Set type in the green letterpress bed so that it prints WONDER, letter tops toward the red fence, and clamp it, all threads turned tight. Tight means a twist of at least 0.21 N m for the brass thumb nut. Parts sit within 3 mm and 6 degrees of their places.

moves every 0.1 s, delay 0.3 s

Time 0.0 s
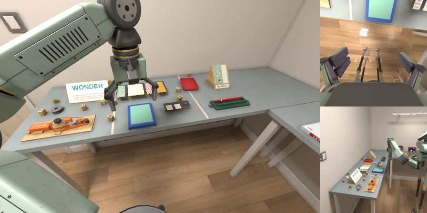C539 R480563327500600500595500531120e420540271 E482540

hold
B503499499
B511497498
B523494496
B534491494
B543489492
B551486490
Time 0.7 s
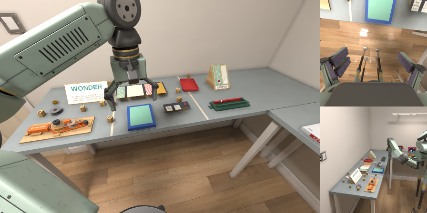C539 R480563327500600500595500531120e420540270 E482540

B557485489
B561484488
B564483488
B564483488
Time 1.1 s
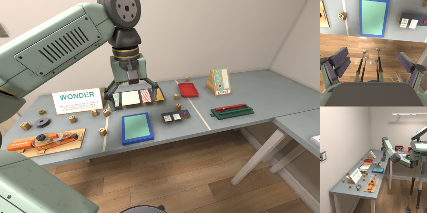C539 R480563327500600500595500531120e419540268 E482540

B560483489
B556484489
B549487490
B540490492
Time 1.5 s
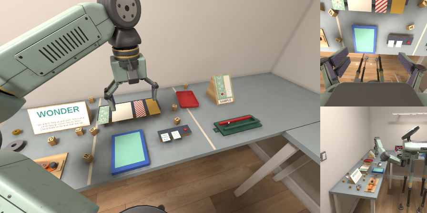C539 R480563327500600500595500531120e419540267 E482540

B532492494
B522494496
B511497498
hold
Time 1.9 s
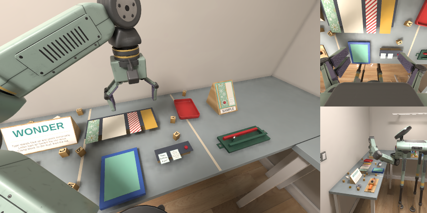C539 R480563327500600500595500531120e420540269 E482540

hold
hold
hold
hold
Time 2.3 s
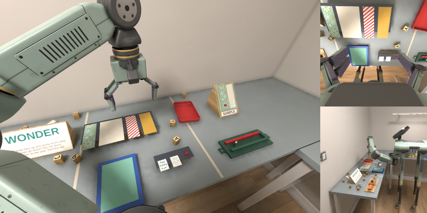C539 R480563327500600500595500531120e420540272 E482540

hold
E504503
E521517
E545536
E560548
E555544
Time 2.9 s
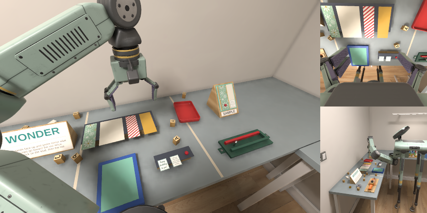C540 R481563327500600500595500530120e420540272 E482540

hold
hold
hold
hold
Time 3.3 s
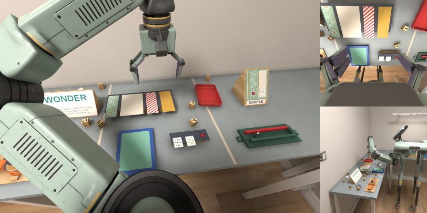C549 R502559331500600500600500510120e431535289 E494549

hold
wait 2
R491503494500492500460
R479507488500482500460
R466514481500467500460
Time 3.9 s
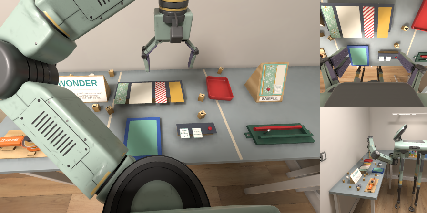C552 R508558331500600500600500504120e435534294 E497552

R458521476500454500460e470500441
R457523474500447500460e474497432
R458522474500445500460e481498434
R460520476499445500460e485505442
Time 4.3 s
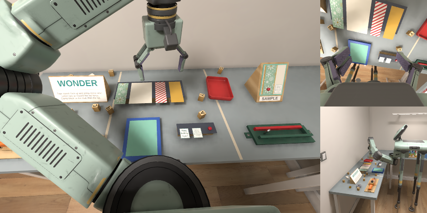C552 R500561326500600500595500532110e428535284 E497552

R462519478499445500460e490507446
R462520478500444500466
R462520477500445500500e500505443
R459521476499444500500e500512446
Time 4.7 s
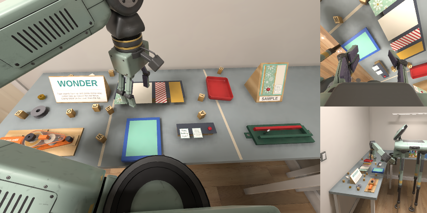C552 R481571316500600500543500591074e418536256 E497552

R459521476499447500500e505510447
R457523474500449501500
R459523475500455501500
R471521483500471500500
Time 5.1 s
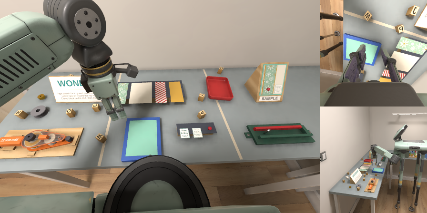C552 R464580306501600500461500592040e417539231 E497552

R484518491499486500500
R494511496
R499503499500499501500
hold
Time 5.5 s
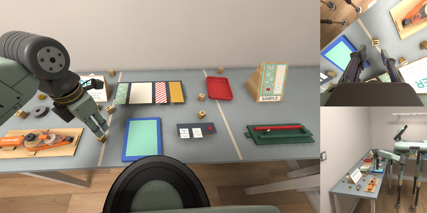C552 R448590296501600500414500551040e422543210 E497552

hold
R499507501
R499514501500499500500
R500519501
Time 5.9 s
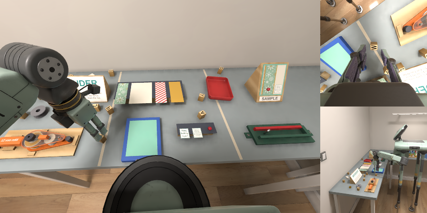C552 R446593295500600500411500546040e422543209 E497552

R500520500500499500500
R500516500
R500511500
hold
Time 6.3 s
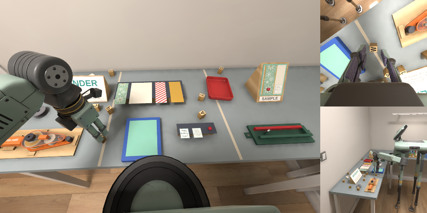C552 R446598295500600500411500545040e421545209 E497552

R500501500
R500500500500500500481
hold
hold
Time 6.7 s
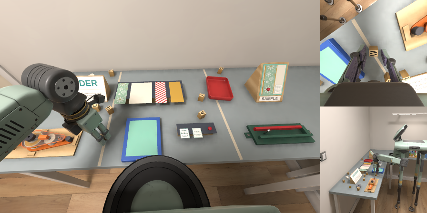C552 R446603295500600500411500545040e421547209 E497552

hold
hold
R500500500500500500496
hold
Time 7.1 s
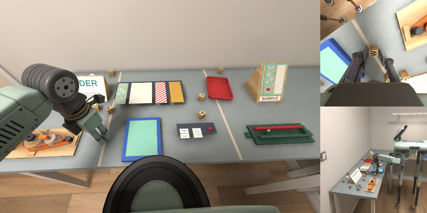C552 R446603295500600500411500545029e421547209 E497552

hold
R500486500500501500500
R503471500500504500500
R513459500500512500500
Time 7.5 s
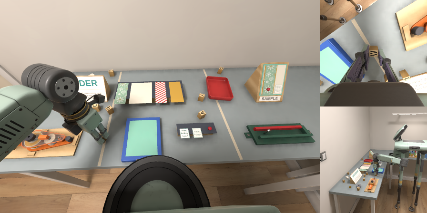C552 R446603295500600500411500545023e421547209 E497552

R524453501500521500500
R538461502499527500500e497484522
R551472502499530500500e495484531
R559485502499532500500e493486539
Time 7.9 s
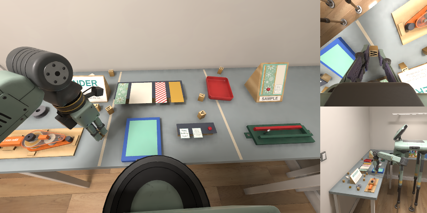C552 R448592296500600500415500553023e421544210 E497552

R561494502499534499500e487498554
R562498502499536499500e486503568
R562500502500538498500
R564501502500540499500
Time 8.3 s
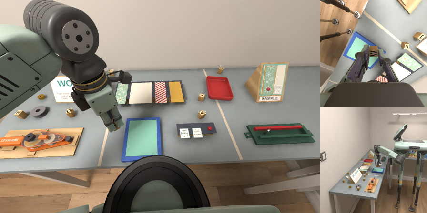C552 R469579296499600500445499584023e420537223 E497552

R563501502500541499500
R563501502499542499500
R564501502499543499500e535483574
R563500502500542499500e543484567
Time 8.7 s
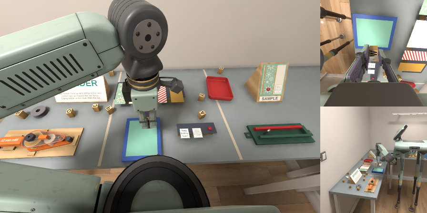C552 R495578297499600501498499600023e419534253 E497552

R562500502500543499500e549489565
R562501502500544499500e554493561
R563501503500544499500e559496555
R562500502500543499500e561500547
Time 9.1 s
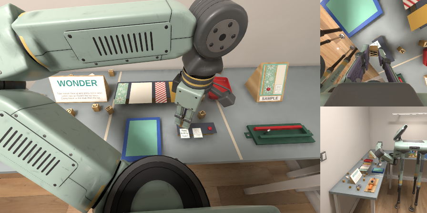C552 R523578297499600500558501582023e434526285 E497552

R560500502500542498500e563512546
R560500502500541498500e570533553
R560501502500541499500e574538546
R562502502501541500500e572527529
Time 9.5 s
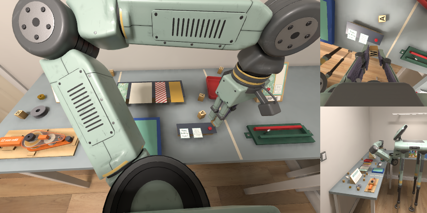C552 R549578298499600500596501530023e460524308 E497552

R562502502501540499500e568516514
R563501502501540499500
R563501502500539499500e562506498
R562501502500537499500e558504492
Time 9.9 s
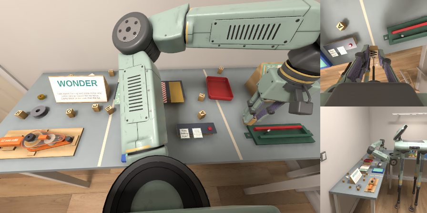C552 R575578299499600499595500469023e491536326 E497552

R563501503501536499500
R563503503501533499500
R561506502501531499500
R553516502501528498500
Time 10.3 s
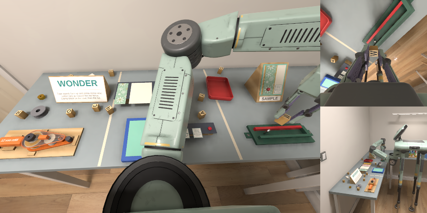C552 R602578299499600499562500422023e519540326 E497552

R543529502501524498500
R527533502501517499500
R512529501501509499500
R503518501
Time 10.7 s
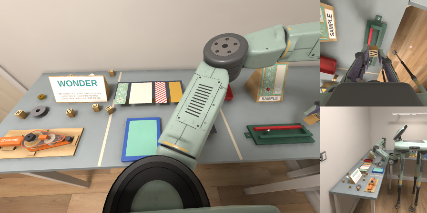C552 R628581300499600499520499402023e543545318 E497552

hold
hold
hold
R499501499
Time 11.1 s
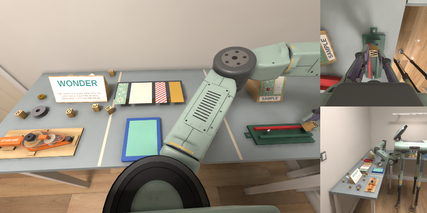C552 R635593300500600500504500400023e548551317 E497552

R498503499
R498504499
R499505500
R500505500
R501505500
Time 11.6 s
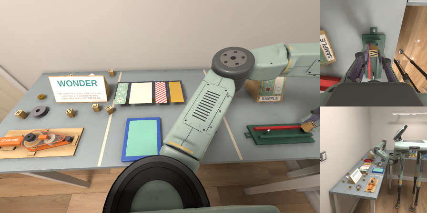C552 R635594300500600500504500400023e548551317 E497552

R501505500
R501505500500501500500
R501505500
R501505500
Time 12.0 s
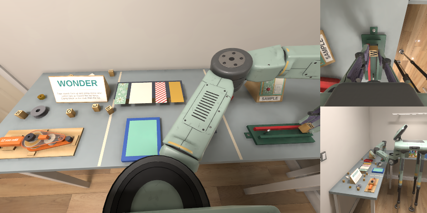C552 R635596300500600500504500400023e548553318 E497552

R500505499
R500505500
R501505500
R502503500
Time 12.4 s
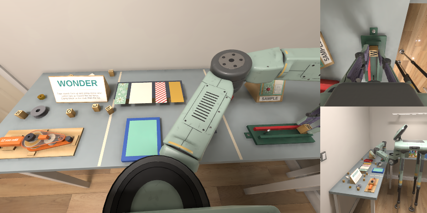C552 R635598300500600500503500400023e548554318 E497552

R502501500
R501501500
R501501500500500500510
R501501500500500500508
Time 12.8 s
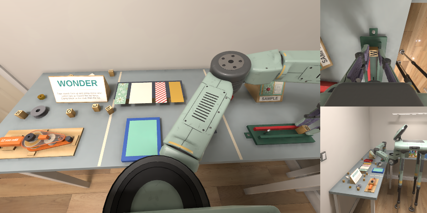C552 R635600300500600500503500400023e548555318 E497552

hold
hold
hold
hold
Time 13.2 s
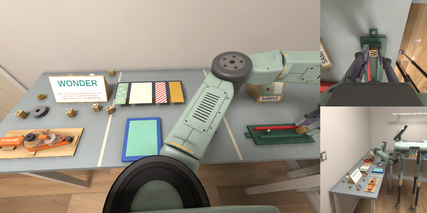C552 R636600300500600500503500400027e549555317 E497552

hold
hold
hold
R498487500500499500500
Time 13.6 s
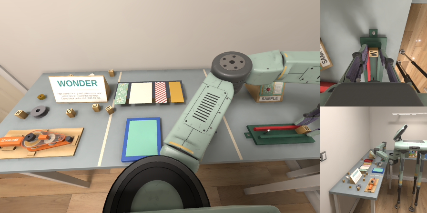C552 R636600300500600500503500400031e548555318 E497552

R493474500500497500508
R475473502500492500500
R455480505500486500500
R444490507500482500500
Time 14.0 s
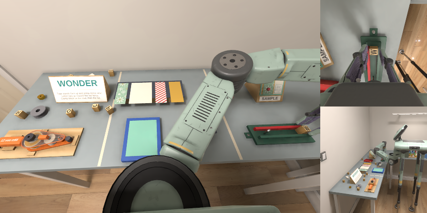C552 R635597300500600500504500400031e548554317 E497552

R439497506499480500500
R439500505499479501500
R438500506499478501500
R438500506499476501500
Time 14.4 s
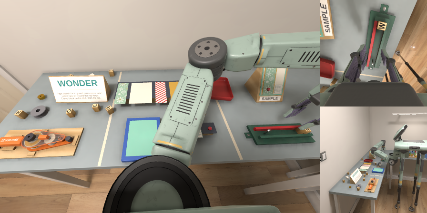C552 R615589302501600501526500403039e533548324 E497552

R437501506499475501500
R438501506499474501500
R438500506499473501500
R438500505499472501500
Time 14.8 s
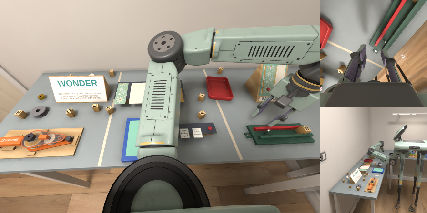C552 R589589305501600500557500418039e507547330 E497552

R438500505499472501500e435496480
R438500506499471501500
R438500506499470501500
R437501506499470501500
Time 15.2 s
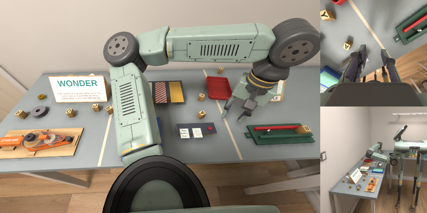C552 R562589308501600500585499447039e478547328 E497552

R437501506500470501500
R437500506500469501500e443505450
R437500506499469501500e446493436
R437500506499469501500e454492432
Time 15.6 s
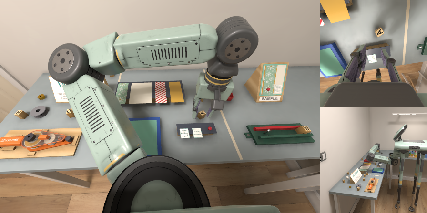C552 R535589311501600500599499489039e449548315 E497552

R438500506500470501500e462502436
R439500506500471501500e470502437
R439500506500471501500e478493433
R437500506500471501500e484495436
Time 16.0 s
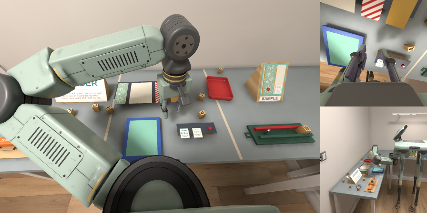C552 R507589314501600500594499535039e425547289 E497552

R438500506500471500500e489504446
R439500507500472500500e493506455
R440500507500474501500e498500462
R439500506500474501500e504488462
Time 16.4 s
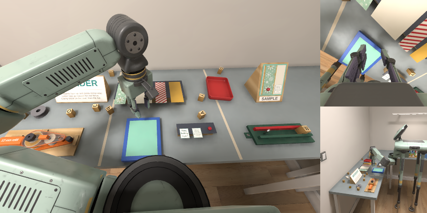C552 R480590316501600500570500571039e415547261 E497552

R437500506500474501500e506486467
R438500506500476501500e504493477
R439500507500478501500e501500486
R438500507500479501500
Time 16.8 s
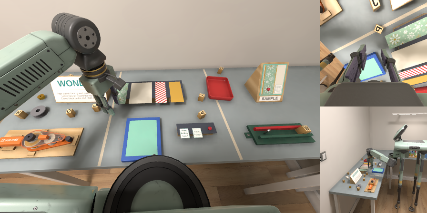C552 R454589319501600500536500593039e413547242 E497552

R440500506500480501500
R443500506501482501500
R447502506501485501500
R463507505500490501500
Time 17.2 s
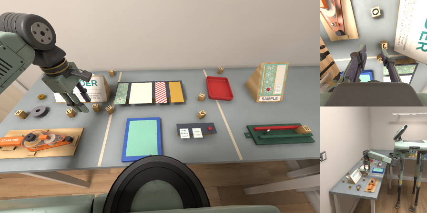C552 R427589322501600500503500600039e414546235 E497552

R480511504500495501500
R492509503
hold
hold
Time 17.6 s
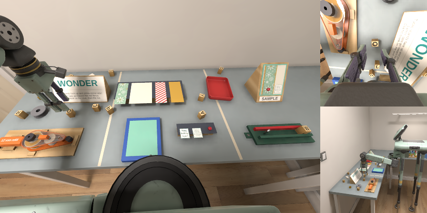C552 R407591324501600500483500599039e413548235 E497552

R501500501500500501500
hold
R500501500
R500507500
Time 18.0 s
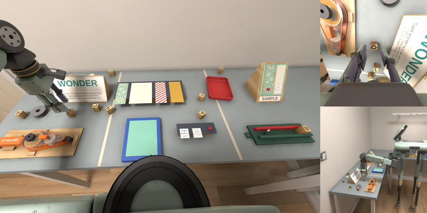C552 R406593324500600500483500598039e413549236 E497552

R500514500
R501520500
R500521500
R500517500
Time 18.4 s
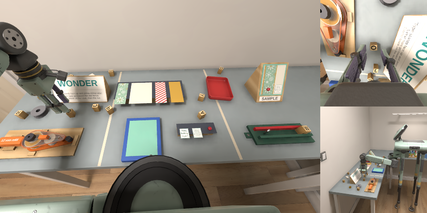C552 R406595325500600500483500598039e413549236 E497552

R500512500
R500506500
R500502501
hold
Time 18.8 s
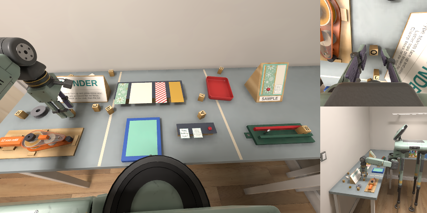C552 R406603324500600500483500598039e412553235 E497552

R500500500500500500482
hold
hold
hold
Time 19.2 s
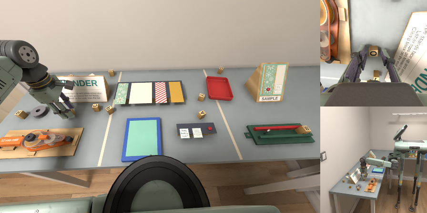C552 R406604325500600500483500598039e412554235 E497552

hold
R500500500500500500496
hold
hold
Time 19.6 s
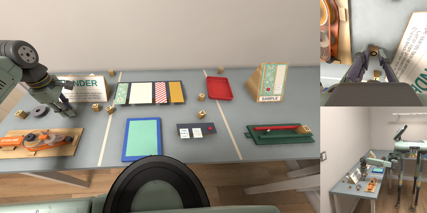C552 R406604324500600500483500598023e412554235 E497552

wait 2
R501487500
R503472500
R512459499
R523454498500501500500
